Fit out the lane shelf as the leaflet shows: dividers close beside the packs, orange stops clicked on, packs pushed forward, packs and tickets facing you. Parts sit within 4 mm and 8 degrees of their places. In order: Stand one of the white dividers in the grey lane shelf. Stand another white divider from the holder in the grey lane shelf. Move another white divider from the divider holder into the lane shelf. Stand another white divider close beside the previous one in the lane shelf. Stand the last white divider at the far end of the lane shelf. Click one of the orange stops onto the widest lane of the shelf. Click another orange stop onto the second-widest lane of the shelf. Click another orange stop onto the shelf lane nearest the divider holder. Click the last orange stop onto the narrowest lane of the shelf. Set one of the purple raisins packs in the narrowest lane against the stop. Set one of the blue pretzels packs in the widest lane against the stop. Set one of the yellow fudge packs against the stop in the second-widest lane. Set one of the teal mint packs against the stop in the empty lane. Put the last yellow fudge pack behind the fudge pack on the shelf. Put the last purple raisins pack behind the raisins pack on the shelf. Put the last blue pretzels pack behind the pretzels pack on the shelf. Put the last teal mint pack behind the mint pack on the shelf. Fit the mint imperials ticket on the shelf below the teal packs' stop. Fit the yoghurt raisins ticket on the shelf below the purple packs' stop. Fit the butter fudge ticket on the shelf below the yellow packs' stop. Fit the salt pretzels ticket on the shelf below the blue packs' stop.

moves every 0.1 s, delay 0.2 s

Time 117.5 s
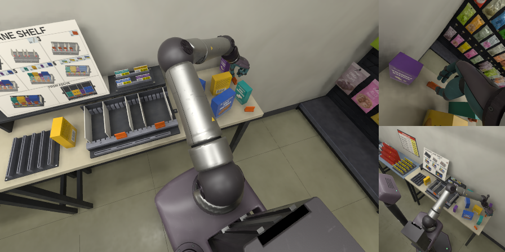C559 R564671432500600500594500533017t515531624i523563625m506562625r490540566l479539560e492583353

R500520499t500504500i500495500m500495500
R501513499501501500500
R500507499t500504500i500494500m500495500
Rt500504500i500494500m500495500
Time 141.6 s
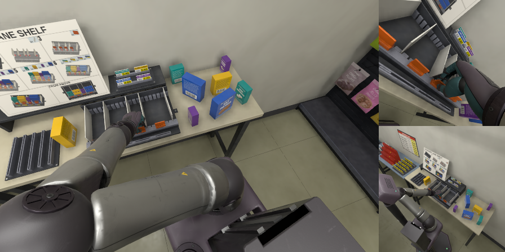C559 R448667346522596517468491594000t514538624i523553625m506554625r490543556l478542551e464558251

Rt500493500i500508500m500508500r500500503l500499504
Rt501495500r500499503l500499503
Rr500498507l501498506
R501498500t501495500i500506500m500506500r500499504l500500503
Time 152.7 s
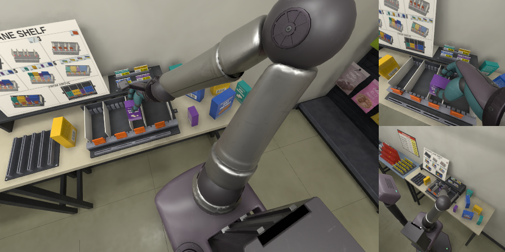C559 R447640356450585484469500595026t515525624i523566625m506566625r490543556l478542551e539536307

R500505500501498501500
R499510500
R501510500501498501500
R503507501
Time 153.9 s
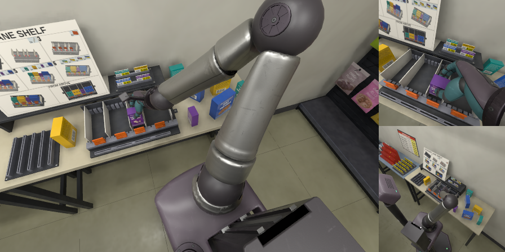C559 R446652356456589485467499594026t515525624i523566625m506566625r490543556l478542551e540543321

R500511498
hold
hold
R501500499
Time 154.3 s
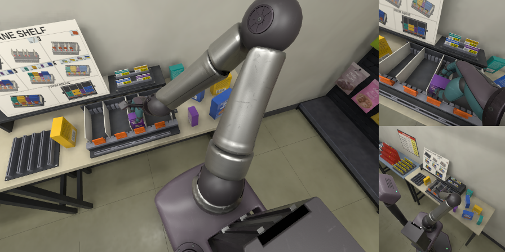C559 R445658355459590487467499594026t515525624i523566625m506566625r490543556l478542551e537548329

hold
Rt501520494i499491497m499489496
R501499499t500507499i500497499m500496499
Rt500499500i500501500m500501500
R501498499t500497500i500503500m500503500
Rt500496500i500505500m500505500
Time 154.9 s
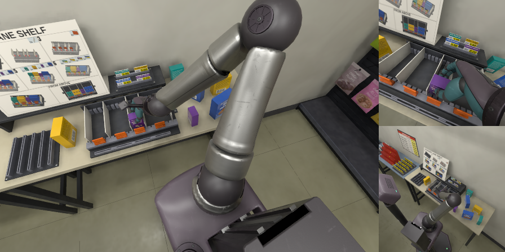C559 R445658355459590487467499594028t515524624i524567625m506567625r490543556l478542551e538548330

Rt500492500i500510500m500511500r500498504l500498503
Rt500494500i500507500m500508500r500499504l500499503
Rr500498507l501498506
Rr500500504l501499502
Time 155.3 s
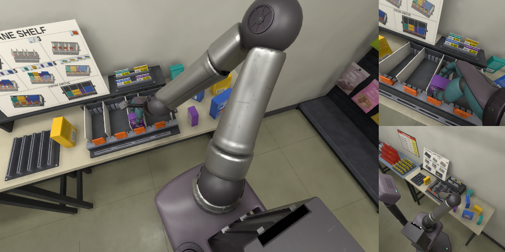C559 R445658355459590487467499594042t515518624i524575625m506575626r490542558l478541552e537548329

Rt500501500l501498504
R501497500t500496500i500505500m500505500r500500502
R502490500r500500502
R504480500r500500502l500500502
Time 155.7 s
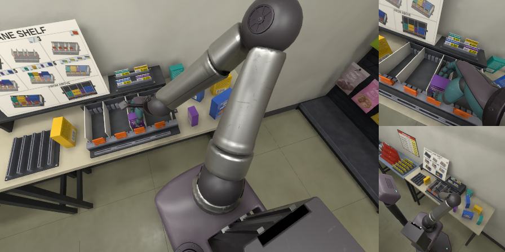C559 R445658355459590487467499594046t515516624i524577625m506577626r490541563l479539557e537548329

R514470503500499499500t500498500r500500502
R526466506500498498500
R542474511501496498500r500499501
R553486514501494497500
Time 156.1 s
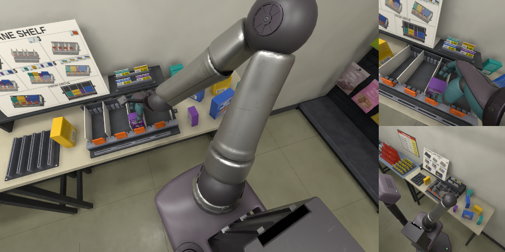C559 R448651356460591486466499594055t515512624i524581625m506582626r490541565l478539559e537542320

R561496516501494497500
R563500517501493496500
R563501517501494497500
R563502517501493497500
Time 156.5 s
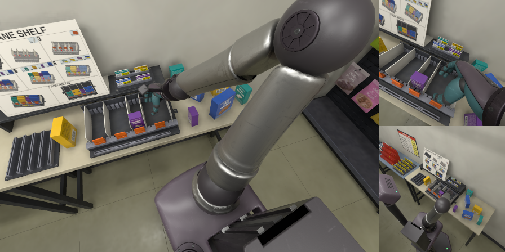C559 R466646361464592485460499592055t515512624i524581625m506582626r490540566l478539559e542536304

R563502517502494497500e522505487
R563502517502494496500e518504489
R563501517502494496500e517505491
R563501517502493496500e519507495
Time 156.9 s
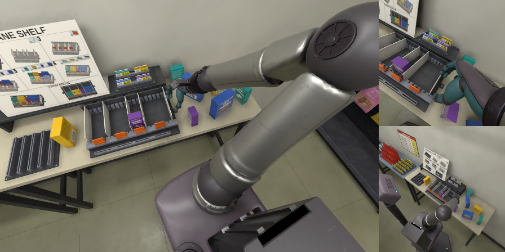C559 R487647367469594485453499588055t515512624i524581625m506582626r490540566l478539559e552538299

R563502516502493497500
R563502516501494497500
R562502516501494497500
R561502517502494496500
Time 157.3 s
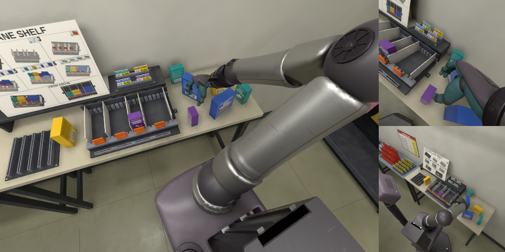C559 R509647373474595485446499584055t515512624i524581625m506582626r490540566l478539559e559541296

R558502516502494496500
R552501514502495497500
R541501510501496498500
R529500507501497498500
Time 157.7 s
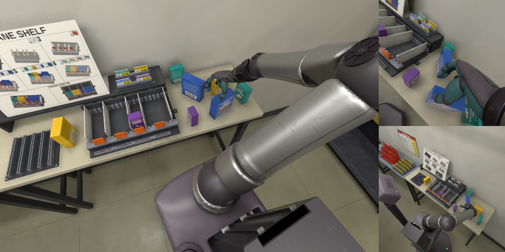C559 R530648379479596485441499580055t515512624i524581625m506582626r490540566l478539559e566545297

R516500504
R507500502
hold
hold
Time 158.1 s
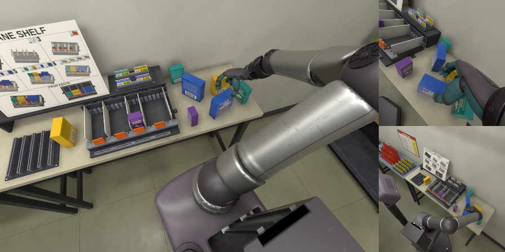C559 R540648381481597485438500578055t515512624i524581625m506582626r490540566l478539559e570548298

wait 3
R498499499
hold
hold
R499500499
hold
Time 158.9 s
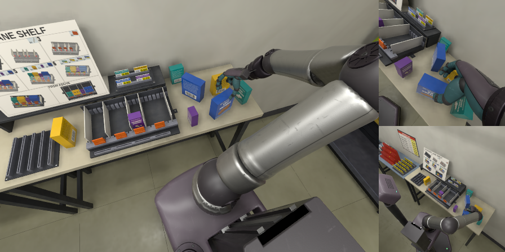C559 R540648381481597485438500578055t515512624i524581625m506582626r490540566l478539559e570548298

hold
R500506499
R500512499
R500518499
R500519500
R499518500500499500500
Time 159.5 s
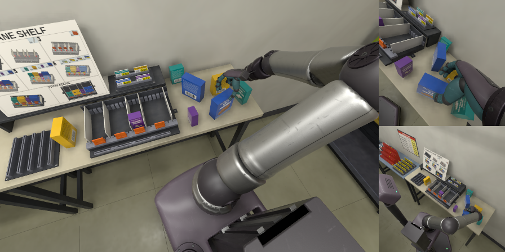C559 R540650381481597485438500578055t515512624i524581625m506582626r490540566l478539559e571549299

R500515500t500505500i500495500m500495500
R500510500
R500505500t500505500i500495500m500495500
Rt500504500i500495500m500495500
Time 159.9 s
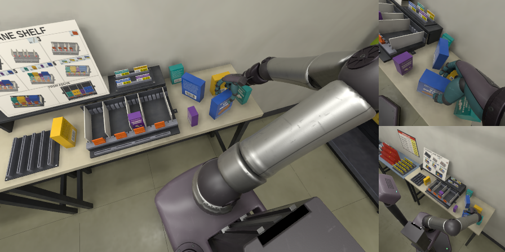C559 R540657381481597485437500578054t515513624i524581625m506581626r490540566l478539559e574552302

Rt500504500m500495500
Ri500496500m500495500
Rt500499500i500496500m500494500
Rt500504499i500499500m500497499
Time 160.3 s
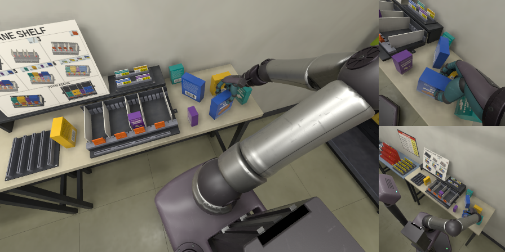C559 R540658382481597485437500578041t515518624i524574625m506574626r490540566l478539559e575553302

Rt501516497i499494499m500494497r500500498l501501498
Rt502528493i499491498m499490496r500500497
R500500499t503529492i499488497m499487495l501501497
Rt503528492i499486496m499485495r500500497
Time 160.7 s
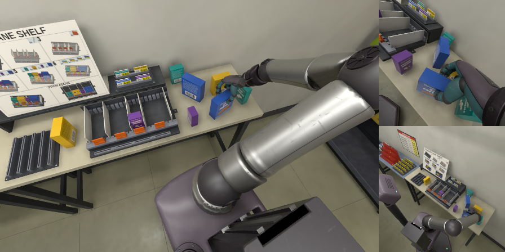C559 R540658382481597485437500578039t515519624i524572625m506572625r490540566l479539559e575553302

Rr500500497l500500498
Ri499486497l500500498
R499494499r500500497l500500498
R499485499
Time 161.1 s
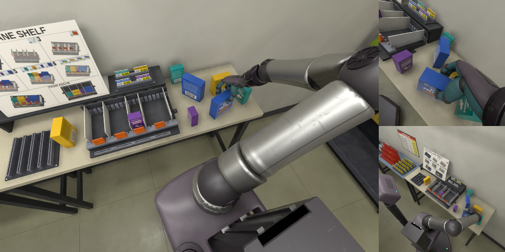C559 R540658382481597485437500578036t515521624i524572625m506572625r490540561l479540556e575553302

R499470499t502528492i498486497r500501497l500501498
R500455499
R498442500
R493435501500501500500r500501498l500501498
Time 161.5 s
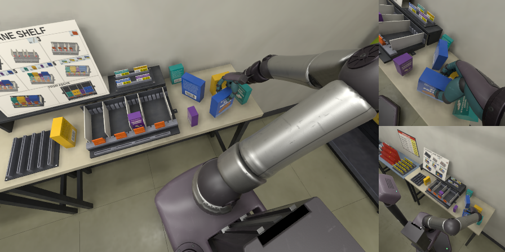C559 R540652382481597485437500578036t515521624i524572625m506572625r490541558l479540553e573551301

R482438505500503501500
R466448509499504501500
R450462515499506501500m500486496r499501499
R440477518499507501500
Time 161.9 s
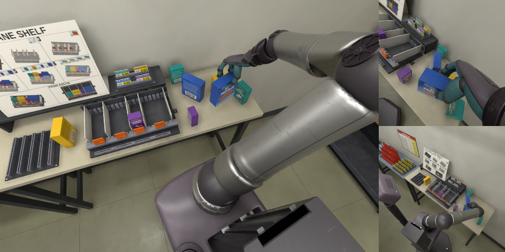C559 R537631383481597486439499579036t515521624i523572625m506572625r490542556l478542551e562542294

R434487517499508501500
R432493513500509502500
R431494504500509502500
R432494493500510501500
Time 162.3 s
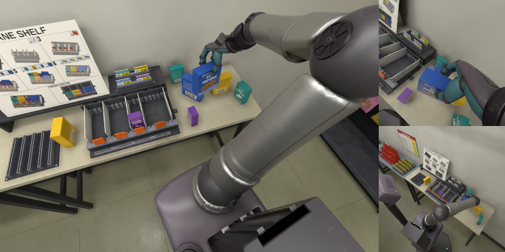C559 R517623389479597486446500584036t515521624i523572625m506572625r490542556l478542551e551537295

R435494480500509501500
R438493469500509501500
R443494460500509502500
R447494455500509502500
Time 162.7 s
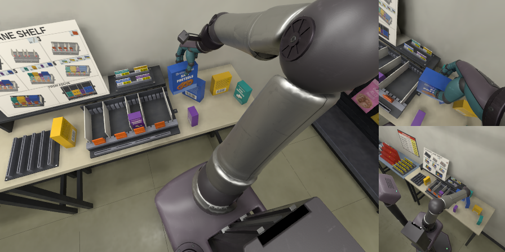C559 R493621386476596488455500589036t515521624i523572625m506572625r490542556l478542551e540533293

R451497454499508501500
R455502456499507501500e443503450
R465508465499505501500
R479515478
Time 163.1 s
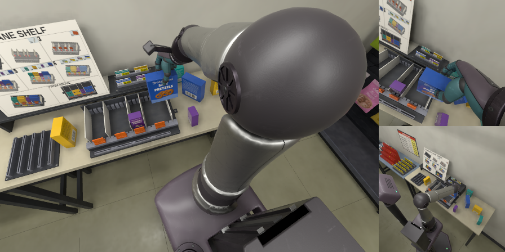C559 R475620372473596490465500594036t515521624i523572625m506572625r490542556l478542551e521530278

R491515490500502501500
R498510497
hold
hold
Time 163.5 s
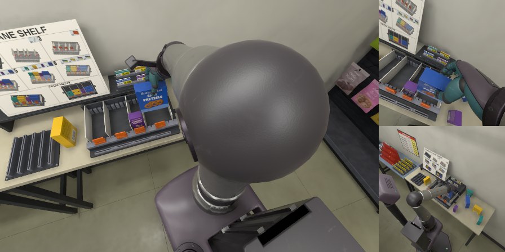C559 R467624364472596491469500595036t515521624i523572625m506572625r490542556l478542551e512531270

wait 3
R502500500
R503500501
hold
hold
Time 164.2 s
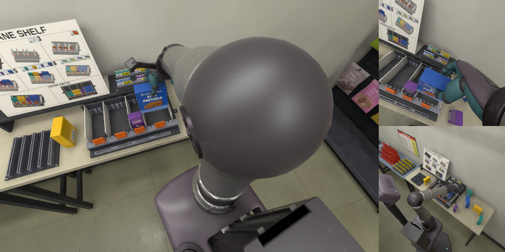C559 R467625364472596491469500595036t515521624i523572625m506572625r490542556l478542551e513531271

hold
hold
R502510500500499500500
R503520500
R503527500500499501500
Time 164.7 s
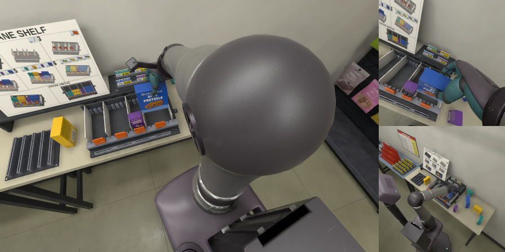C559 R467625364472596491469500595036t515521624i523572625m506572625r490542556l478542551e514531271

R502525501
R502517501
R503510501
R504507500
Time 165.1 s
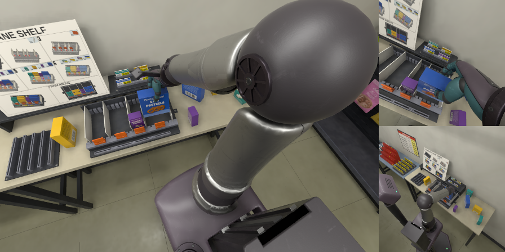C559 R468634365471595491468499595036t515521624i523572625m506572625r490542556l478542551e525530282

R502509498501500499500
R499516498501500498500
R497522497501500497500
R496528496501500496500
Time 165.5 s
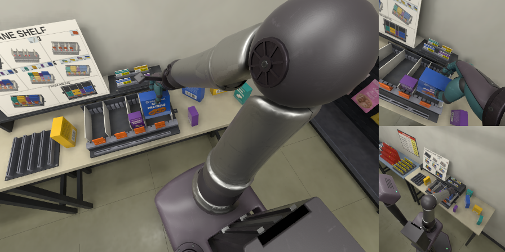C559 R468637365472596491468499595036t515521624i523572625m506572625r490542556l478542551e529531287

R497529496
R498526497501500498500
R500519498
R501511499
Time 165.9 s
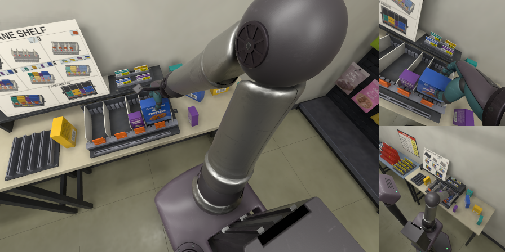C559 R467647364475597492468500595036t515521624i523572625m506572625r490542556l478542551e527531295

hold
hold
hold
Rt501514497i500493498m500493498
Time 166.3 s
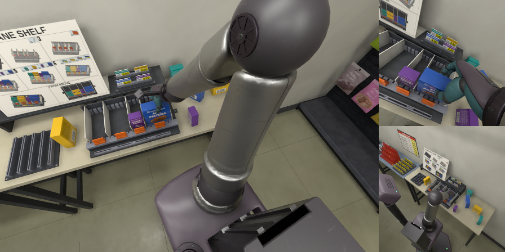C559 R467651364476597493468499595036t515521624i523572625m506572625r490542556l478542551e526533300

R501500499t501500500i500499500m500499500
R501499499t500498500i500502500m500502500
Rt500496500i500504500m500504500
Rt500492500i500510500m500510500r500499502l500499501
Ri500509500m500510500r500498506l501497503
Rt500495500i500505500m500506500r500500505l500499504
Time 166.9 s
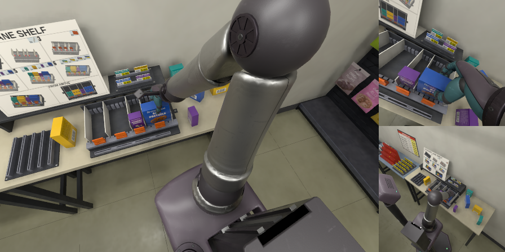C559 R467650364476597493468499595042t515518624i524574625m506574626r490542556l478542551e526532299

Rt500499500m500501500r500499503l500499503
Rr500500502l500501504
Rr500500502
Rr500500502
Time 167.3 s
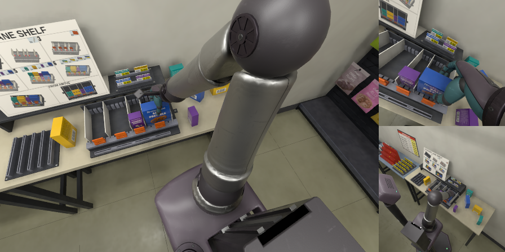C559 R467650363476597493468499595057t515511624i524582625m506583626r490541561l478540555e526532299

R500499499r500500502l500500502
Rr500500502
Rr500500502
R501499499r500500502l501499501
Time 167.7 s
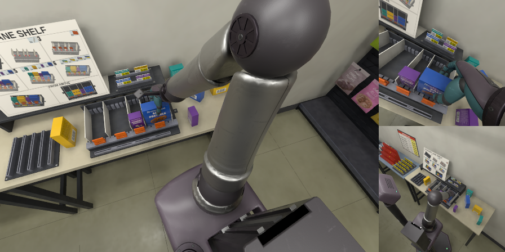C559 R467650363476597493468499595056t515511624i524582625m506582626r490541564l478540558e526532299

hold
hold
hold
R501489499t500504500i500498500m500498499
R502478500t500509500i500496500m500495499r500500498l500500498
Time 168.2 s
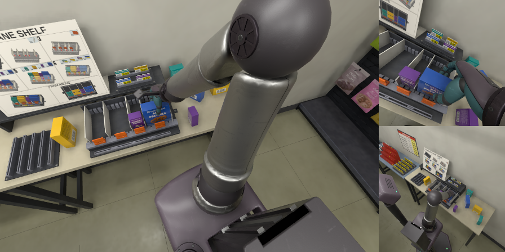C559 R467650363476597493468499595056t515511624i524582625m506582626r490541566l479539560e526532299

R508470500500500499500t500504500i500498500m500498500r500499500l501500500
R516469499500500498500t500499500
R527476498r500500501l500500501e493495458
R539487498501499497500
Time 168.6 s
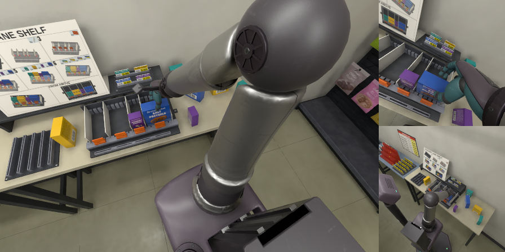C559 R468643363477597493468499595047t515517624i524579625m506579625r490540565l479539559e526531292

R549498498501499496500
R558504500502499495500
R565506502502499495500
R568506509502499495500
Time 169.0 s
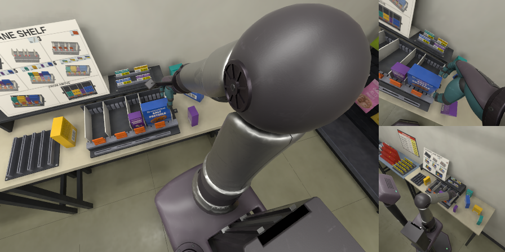C559 R482639363481598494468500595051t515514624i524579625m506580625r490540566l478539560e522530280

R567506517502499494500
R563506529502499494500
R557506538502500494500
R550505548502500495500
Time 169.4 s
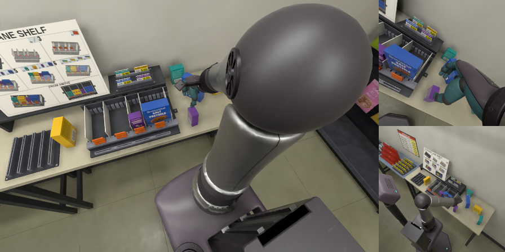C559 R504641367486599496467499594051t515514624i524579625m506580625r490540566l478539560e522530280

R543504554501500495500
R540504558501500495500
R538504559502500495500
R537504559502500495500
